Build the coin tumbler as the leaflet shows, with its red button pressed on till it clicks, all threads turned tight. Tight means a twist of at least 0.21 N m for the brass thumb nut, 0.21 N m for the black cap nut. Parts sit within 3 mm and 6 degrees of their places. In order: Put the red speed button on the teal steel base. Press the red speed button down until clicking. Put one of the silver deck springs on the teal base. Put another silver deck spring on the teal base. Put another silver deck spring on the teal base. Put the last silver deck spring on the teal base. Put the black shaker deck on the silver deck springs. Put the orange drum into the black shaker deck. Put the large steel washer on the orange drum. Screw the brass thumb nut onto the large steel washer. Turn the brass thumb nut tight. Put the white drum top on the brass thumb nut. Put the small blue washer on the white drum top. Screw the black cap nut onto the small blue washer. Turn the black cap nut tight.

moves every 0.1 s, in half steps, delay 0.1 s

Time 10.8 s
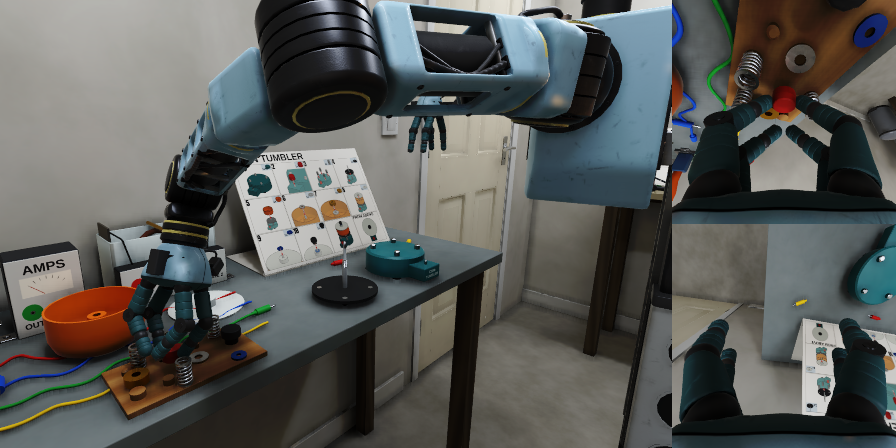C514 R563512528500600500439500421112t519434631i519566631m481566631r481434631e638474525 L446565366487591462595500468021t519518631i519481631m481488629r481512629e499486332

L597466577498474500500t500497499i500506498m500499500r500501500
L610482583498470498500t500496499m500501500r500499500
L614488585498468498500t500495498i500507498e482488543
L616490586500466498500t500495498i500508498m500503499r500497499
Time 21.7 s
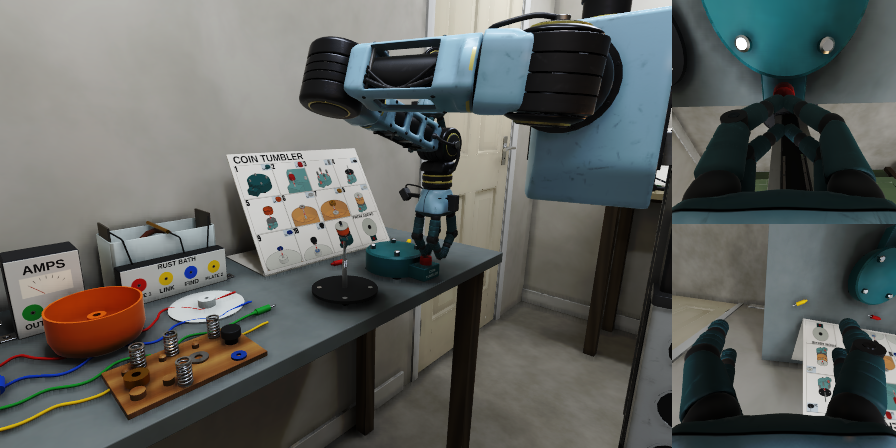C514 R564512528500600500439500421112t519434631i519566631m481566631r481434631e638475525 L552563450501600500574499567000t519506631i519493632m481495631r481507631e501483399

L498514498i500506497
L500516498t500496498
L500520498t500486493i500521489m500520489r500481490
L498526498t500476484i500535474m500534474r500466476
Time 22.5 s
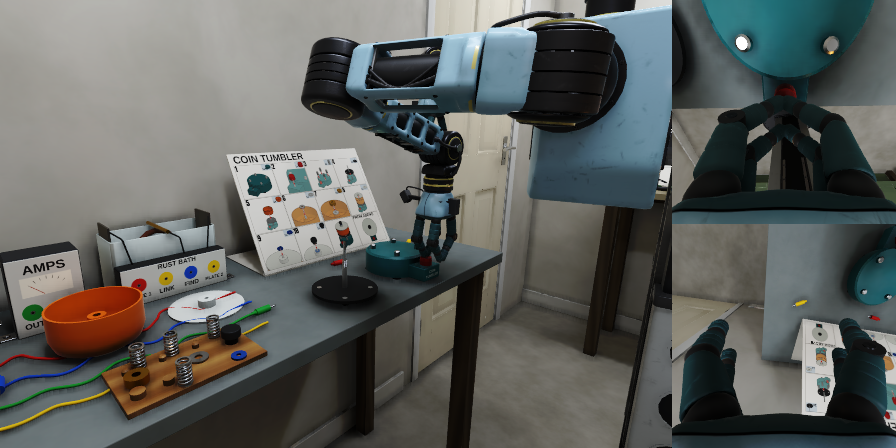C514 R564512528500600500439500421112t519434631i519566631m481566631r481434631e638475525 L551564450499600501574500567000t519504630i519495630m481496631r481506630e501483399

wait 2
L500518500t500474482i500540468m500537467r500463469
L500506500t500489493i500522486m500520485r500479486
L500498500t500511500i500494499m500493498r500506498
L500488498t500520502i500481502m500480501r500518501
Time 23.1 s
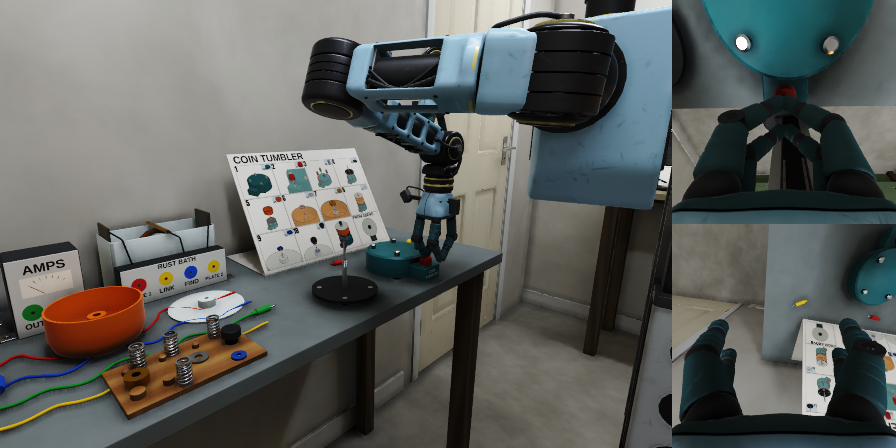C514 R564512528500600500439500421112t519434631i519566631m481566631r481434631e638475525 L551564450499600501574500567000t519504629i519495630m481496630r481506630e501483399

L502486498i500481502
L503486497t500513502i500485502
Lt500505500
hold
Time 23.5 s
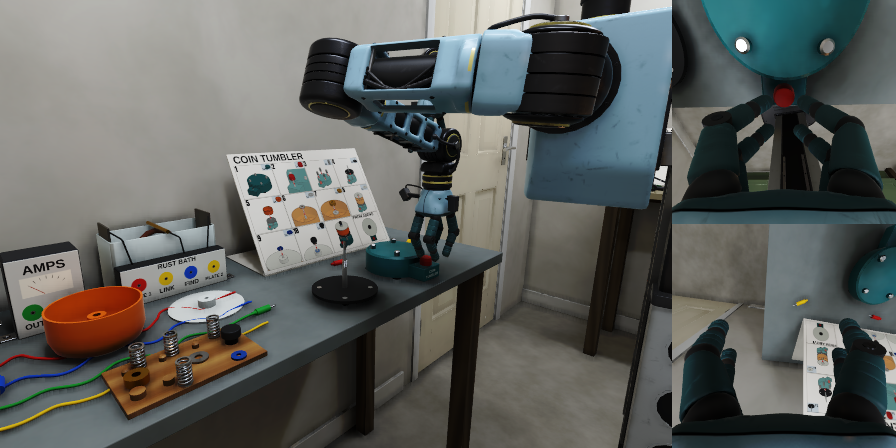C514 R564512529500600500439500421112t519434631i519566631m481566631r481434631e638475525 L552563450500600500574500567029t519523631i519478631m481478631r481522631e501483399

L498500498
L498504498r500501500
L501512496
L501520496
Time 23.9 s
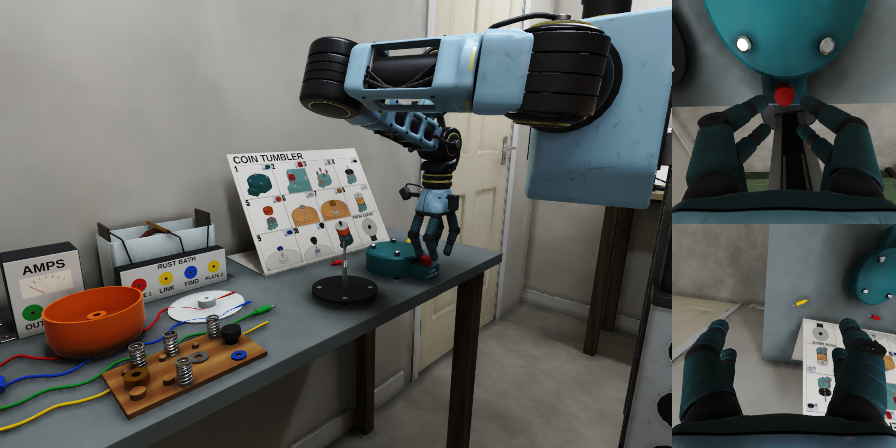C514 R563512529500600500439500421112t519434631i519566631m481566631r481434631e638475525 L551563450500600500574500567032t519524631i519476631m481477631r481524631e501483399

L501524496
L500526498
L500520498
L500514498
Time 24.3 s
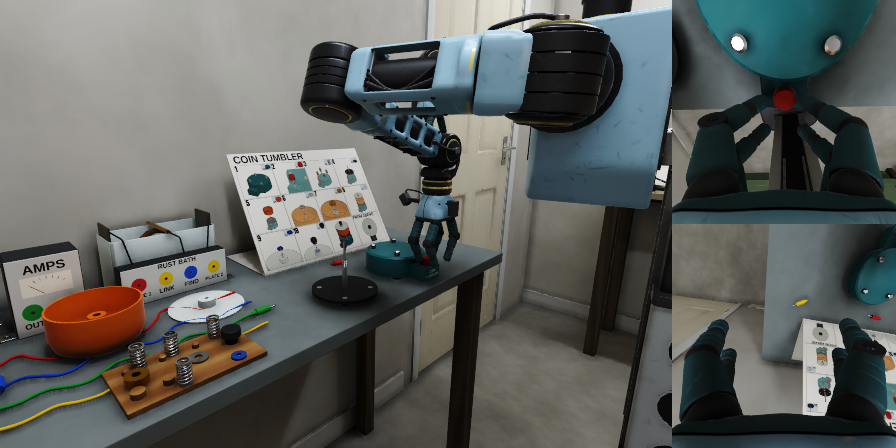C514 R564512528500600500439500421112t519434631i519566631m481566631r481434631e638475525 L552567450500600500574500567032t519524631i519476631m481477631r481524631e501485400

hold
hold
hold
hold
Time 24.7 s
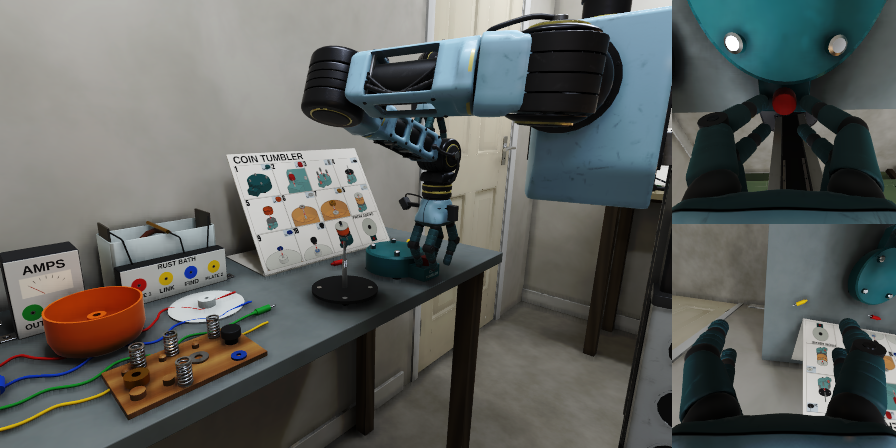C514 R564512528500600500439500421112t519434631i519566631m481566631r481434631e638475525 L551568450500600500574500567032t519524631i519476631m481477631r481524631e501486400

Lt500495500i500505500m500506500r500495500
hold
Lt500495500i500505500r500495500
Lt500495500i500505500m500506500r500495500
Lt500501500i500501500m500506500r500495500
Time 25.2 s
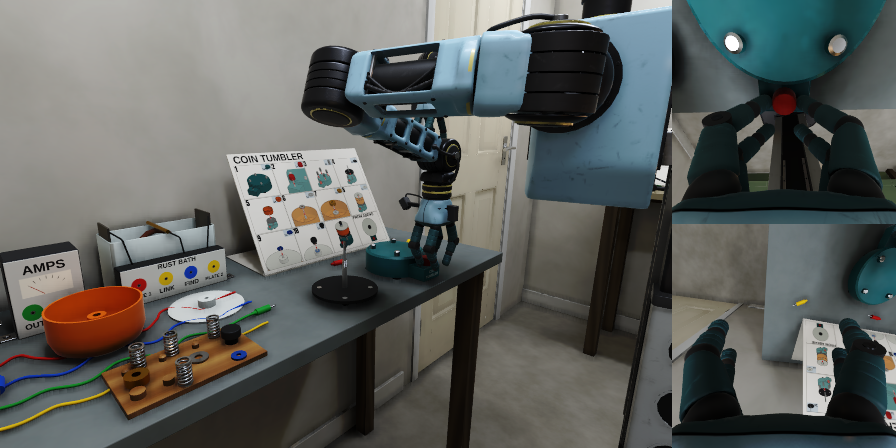C514 R564512528500600500439500421112t519434631i519566631m481566631r481434631e638475525 L552568450500600500574500567023t519520631i519480631m481483631r481519631e501486400

Lt500501500m500506500r500495500
Lm500506500r500495500
Lm500506500r500495500
Lm500506500r500495500
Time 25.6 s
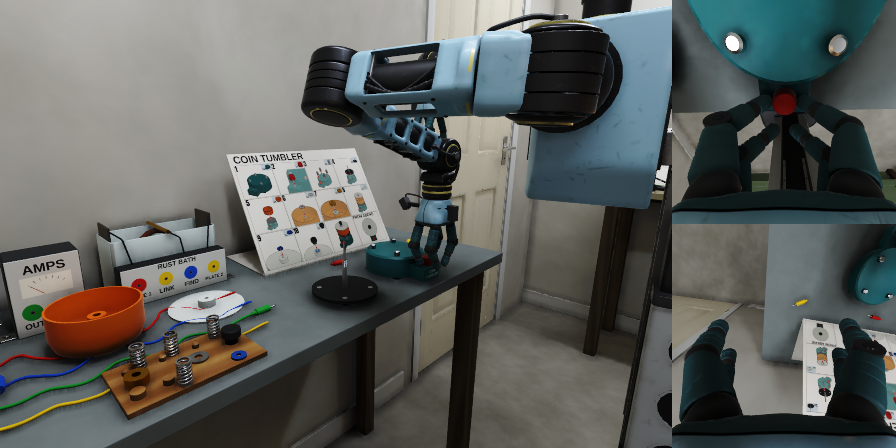C514 R564512528500600500439500421112t519434631i519566631m481566631r481434631e638475525 L551568450500600500574500567025t519521631i519480632m481489631r481513631e501486400

Lm500506500r500495500
Lr500495500
Lr500495500
Lt500499500i500502500r500497500
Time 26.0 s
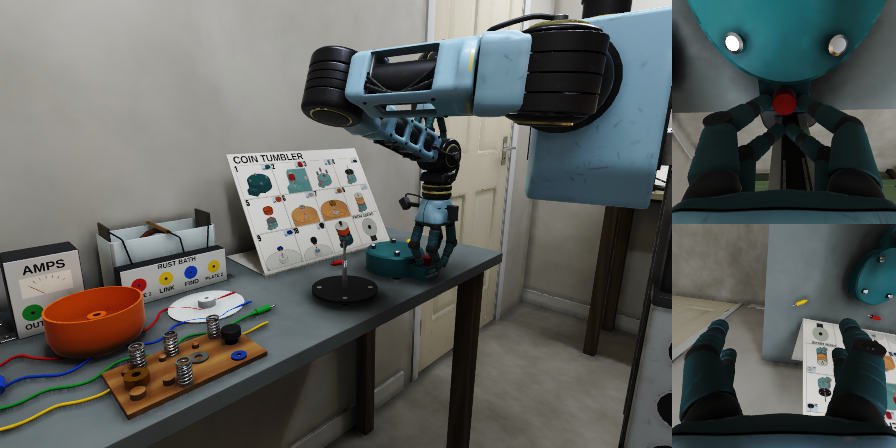C514 R564512528500600500439500421112t519434631i519566631m481566631r481434631e638475525 L551568450500600500574500567025t519521631i519480632m481494632r481508632e501486400

Lt500497499i500505498m500504498r500497498
hold
Lt500497499m500505498r500497498
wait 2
L500496498
L500494498
L500490498
L500490498
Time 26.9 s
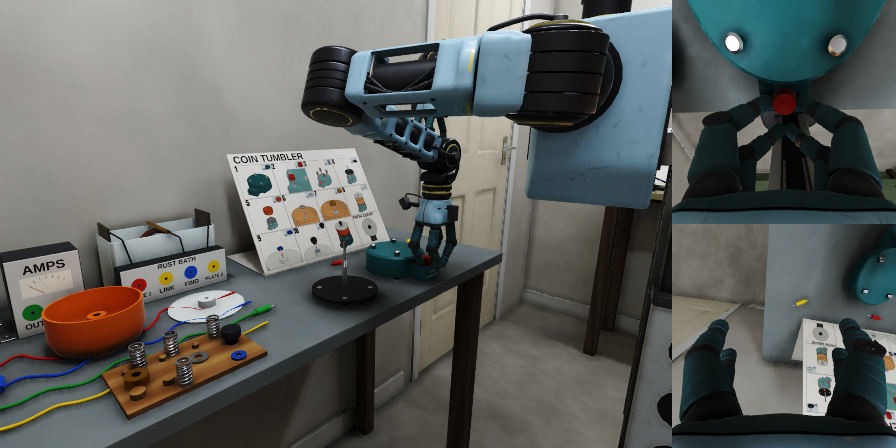C514 R564512528500600500439500421112t519434631i519566631m481566631r481434631e638475525 L551568450500600500574500567023t519520631i519481631m481495631r481508631e501485400

Li500504499
hold
hold
hold
hold
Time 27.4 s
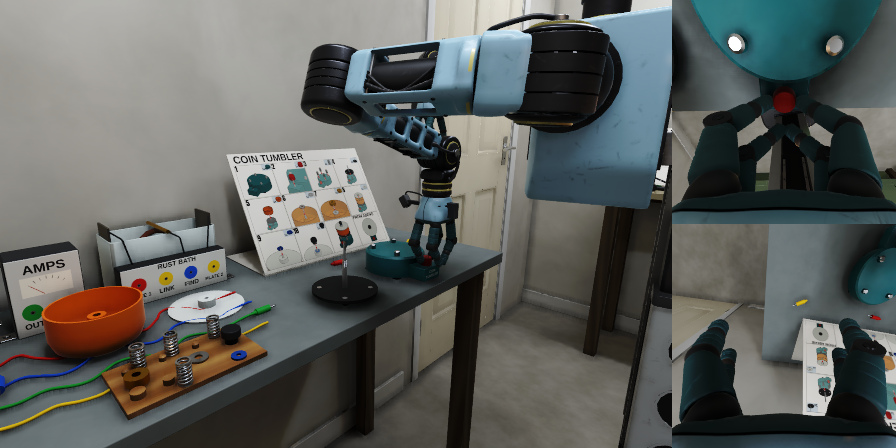C514 R564512528500600500439500421112t519434631i519566631m481566631r481434631e638475525 L551567450500600500574500567022t519519631i519481631m481494631r481508631e501485400

Lt500499500i500502500m500502499r500498499
Lt501500500i500499500m500500499r500499500
Lt500502500i500498500m500498500r500502500
Lt500505500i500496500m500496500r500504500
Lt500509500i500492500m500487500r500514500
Lt500505500i500494500m500483500r500514500
Lt500501500i500498500
Lt500498500r500506500
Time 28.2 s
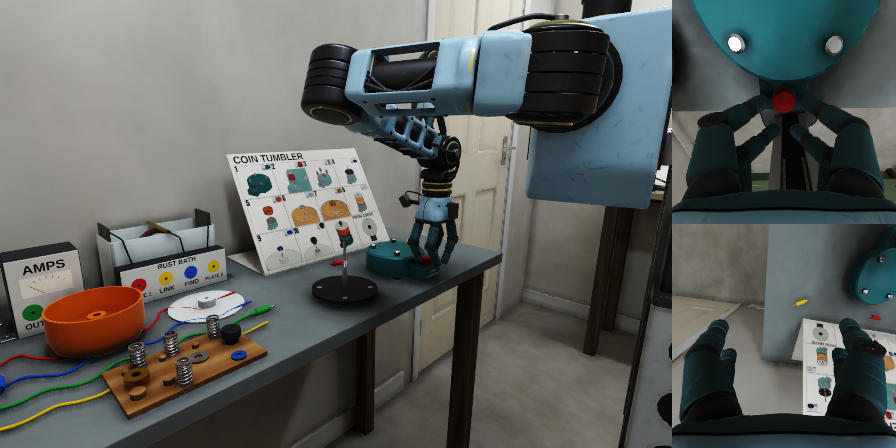C514 R564512528500600500439500421112t519434631i519566631m481566631r481434631e638475525 L551567450500600500574500567035t519526631i519475631m481482631r481520631e501485400

hold
hold
L497476493t500502500i500498500m500497500r500503500
L491456488500496500500r500503500
